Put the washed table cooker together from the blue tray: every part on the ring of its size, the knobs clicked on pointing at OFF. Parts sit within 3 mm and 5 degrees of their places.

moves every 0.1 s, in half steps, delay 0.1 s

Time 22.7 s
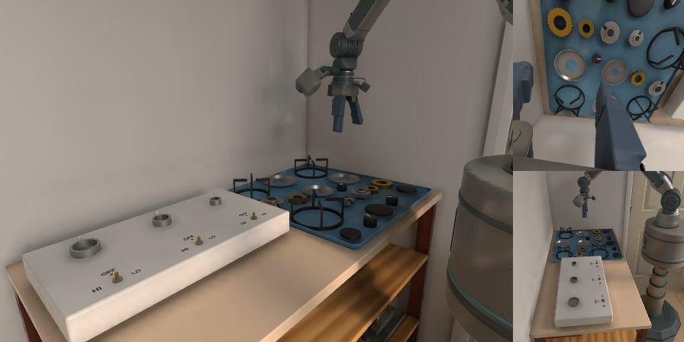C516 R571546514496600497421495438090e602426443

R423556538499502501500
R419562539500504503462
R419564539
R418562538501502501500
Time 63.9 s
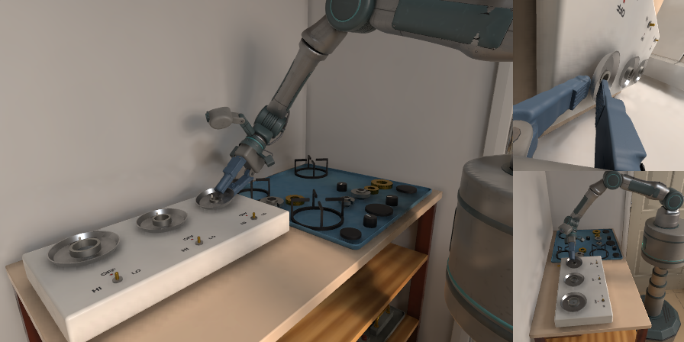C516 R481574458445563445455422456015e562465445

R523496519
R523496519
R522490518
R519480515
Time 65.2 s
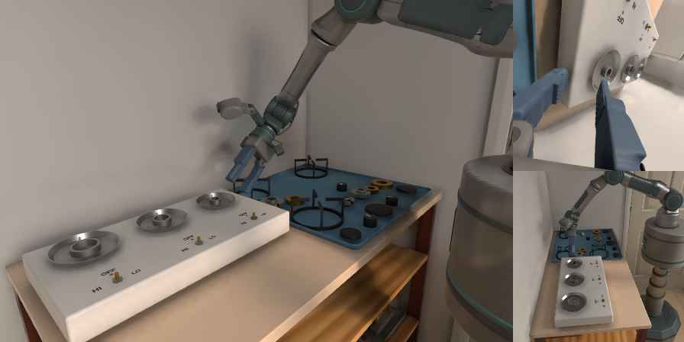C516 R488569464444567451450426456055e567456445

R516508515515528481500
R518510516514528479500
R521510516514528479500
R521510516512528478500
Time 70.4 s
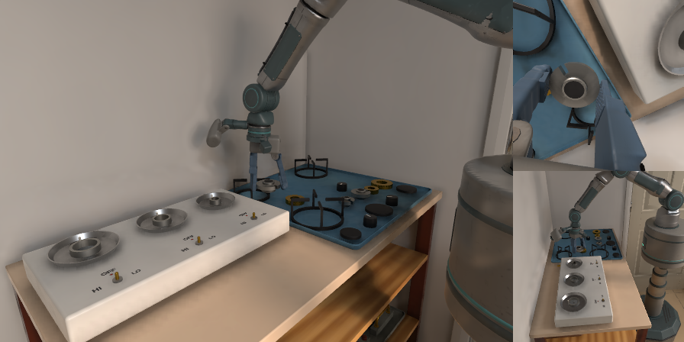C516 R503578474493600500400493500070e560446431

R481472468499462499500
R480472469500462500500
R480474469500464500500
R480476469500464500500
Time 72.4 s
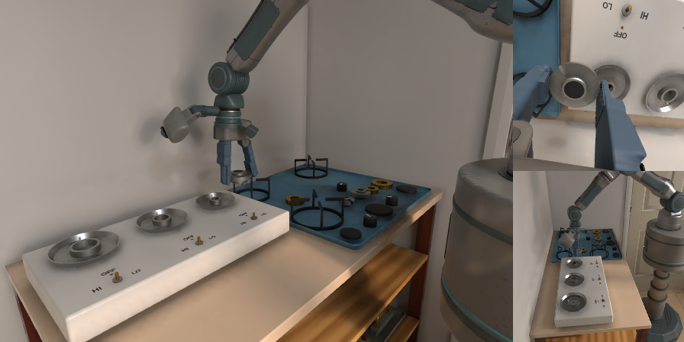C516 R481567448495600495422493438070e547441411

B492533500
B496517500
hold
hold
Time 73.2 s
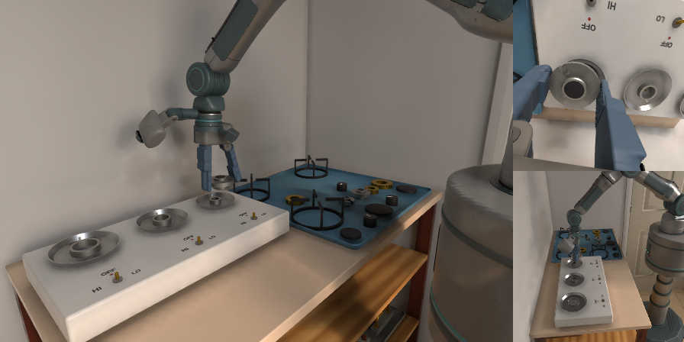C516 R475567442495600495422493438070e540441405

hold
R500496494500494500500
R495496488500488500500
R489496480500478500500
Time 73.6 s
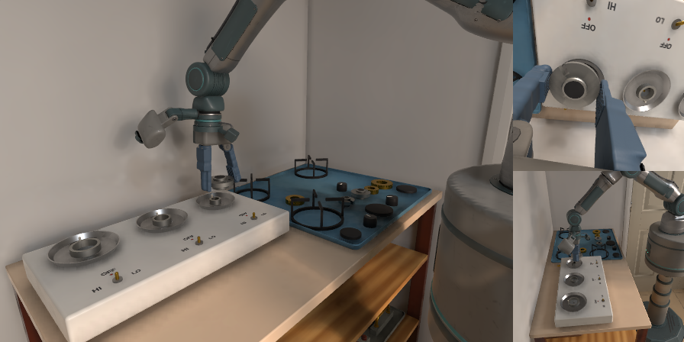C516 R475567442495600495424493436070e540441405

R484496474500470500500
R480496469500464500500
R479496468500462500500
R480494467500460500500
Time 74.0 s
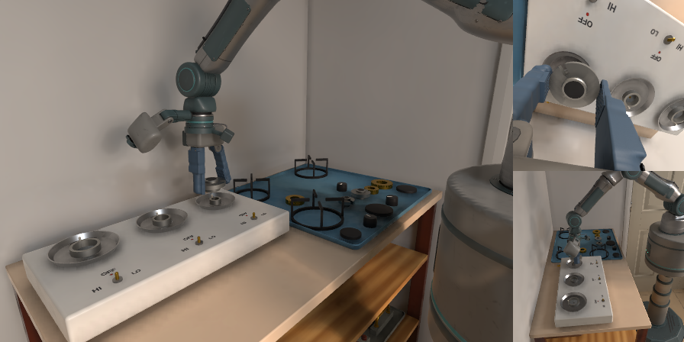C516 R470567435497600494443493418070e537443401

R480494467500460500500
R480496467500460500500
R479496468500460500500
R479496468500460500500
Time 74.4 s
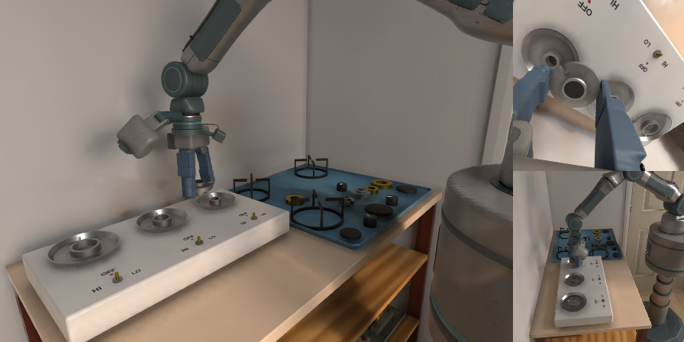C516 R465567429499600493469493405070e534445398

R479496465500462500500
R480496467500462500500
R480496467501460501500
R479494468500460503500
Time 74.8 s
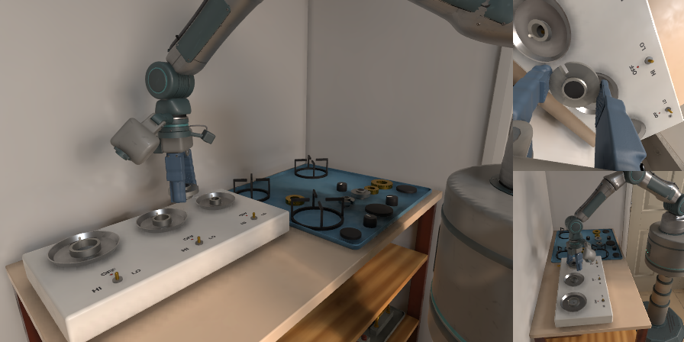C516 R460567422500600493498493400070e531446394

R480496467500460500500
R479496468500460500500
R479496468500462500500
R480494467500462500500
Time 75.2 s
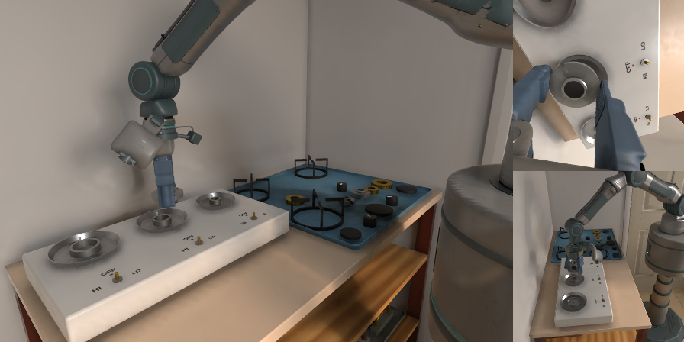C516 R455567415502600493526493404070e528449391

R480494467500460500500
R480496467500460500500
R479496468501460501500
R479496468501462501500
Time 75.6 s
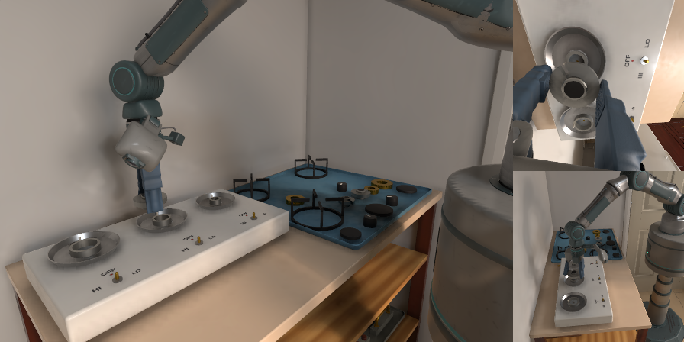C516 R450566408504600494553493416070e525452387

R480496467500462500500
R479496468500460500500
R479494468500460500500
R479494468501460501500
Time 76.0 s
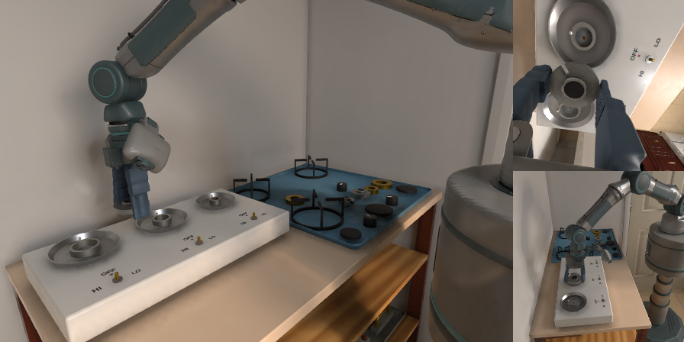C516 R445566402506600495575493434070e522455383

R480496467501462501500
R480496467500462500500
R479494468500460500500
R479496468499460501500
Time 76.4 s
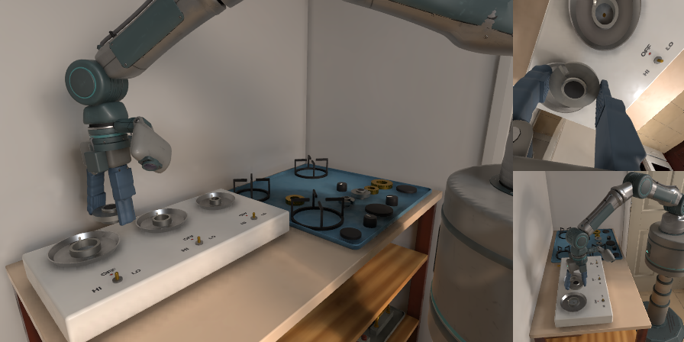C516 R440566395507600497591492459070e519459378

R479496468500460503500
R480496469501462501500
R480496467500462500500
R480496467500462500500
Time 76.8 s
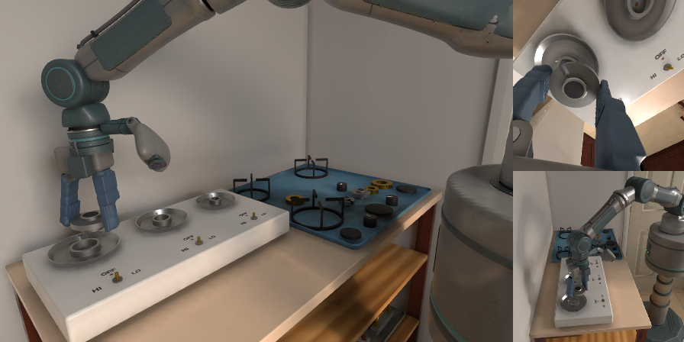C516 R435566388507600499599493486070e517463374

R481494471501464501500
R487494477501472501500
R492494486500482500500
R497496494499490501500
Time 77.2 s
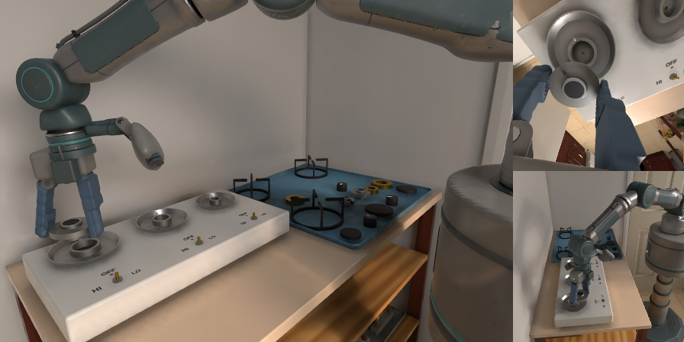C516 R431566384507600501599493507070e515467371

hold
R504496499
hold
hold
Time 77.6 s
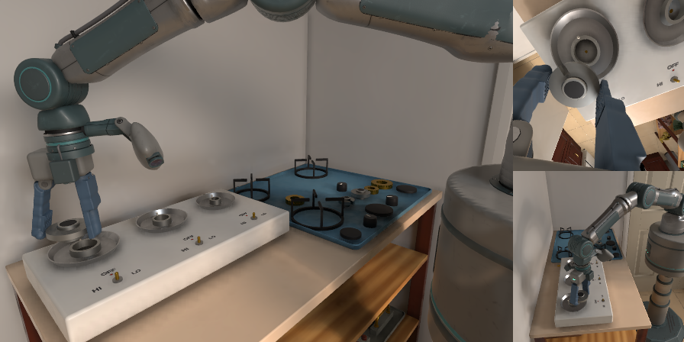C516 R431566383507600500599493509070e515467371

hold
hold
hold
R503496500501500499500
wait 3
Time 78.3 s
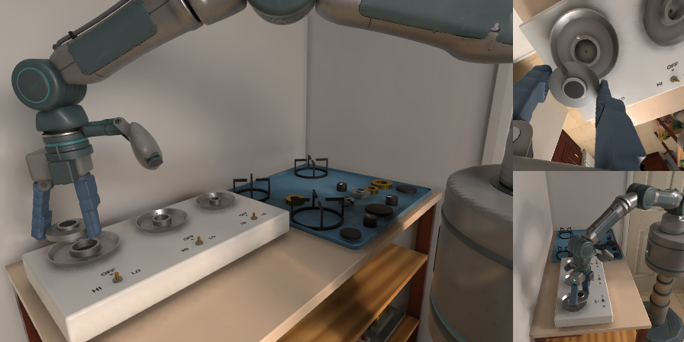C516 R431566384508600501599492509070e515468371

hold
hold
R504494499
hold
hold
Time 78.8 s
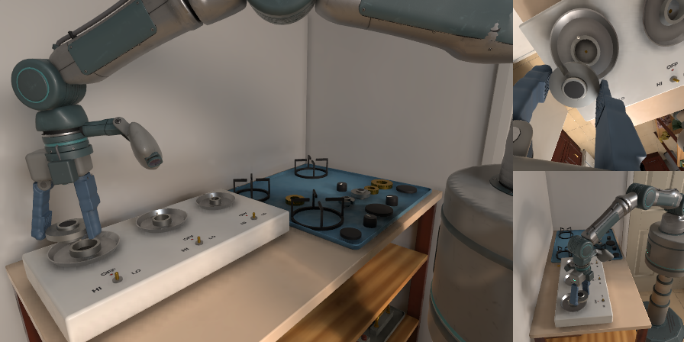C516 R431566384508600501599492509070e515468371

hold
R504500516
R503506533
R502514552500498503500
R501522557
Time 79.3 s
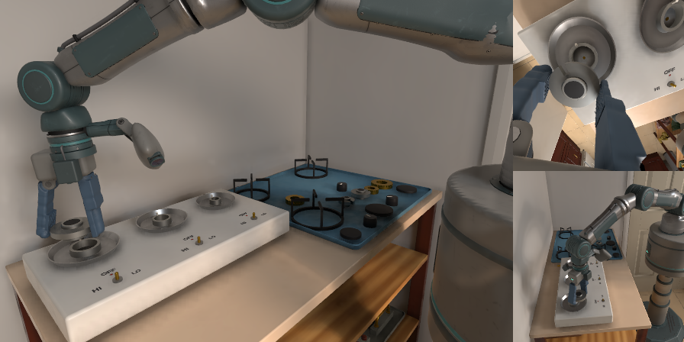C516 R431568390507600501599493509070e515470374

R501530540
R502536517
R503532500
R503524497
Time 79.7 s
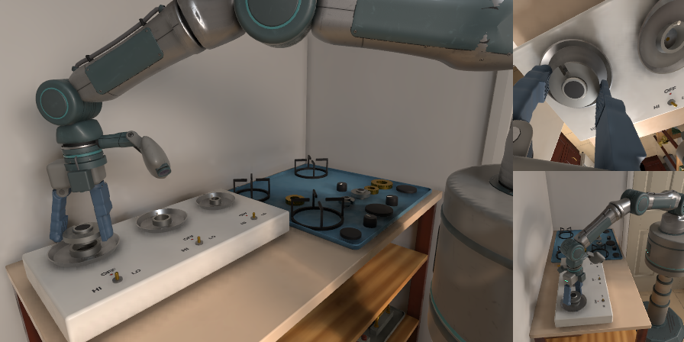C516 R430575395507600501599493510070e514476377

R504518499
R506514500
R506506500
hold
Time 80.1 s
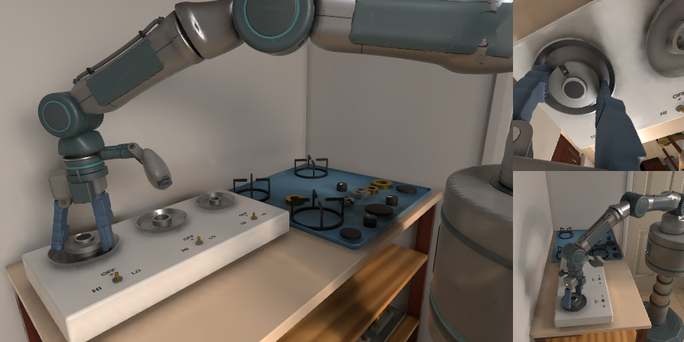C516 R430579395506600501599494510070e514478377

hold
R506500500500500497510
R506500500500500497509
R504500499500500500500
hold
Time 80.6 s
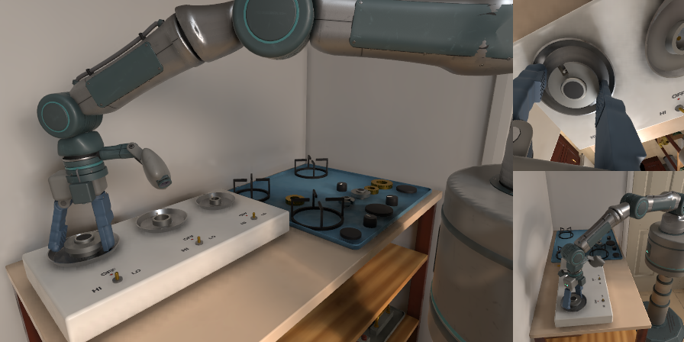C516 R430579395508600501599492510080e513480377

hold
hold
hold
hold
R508484500
